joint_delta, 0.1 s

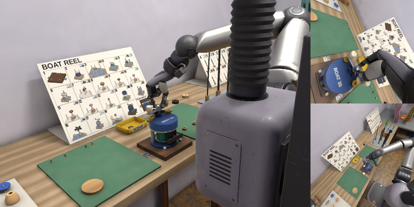R joints 169 57 26 133 -76 -45 33, 410 -129 134, -1 -1 -100, 89 45 -1, 4, tips 11 27 104, 13 50 106, 5 38 53, -8 35 47. Torso joints 598. Base. Camera -158 409 429, 69 -64 -35, -69 -72 -5

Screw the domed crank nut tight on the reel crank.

R465422574537363373949496t504511496i502487495m500500500r500501500 B500500500
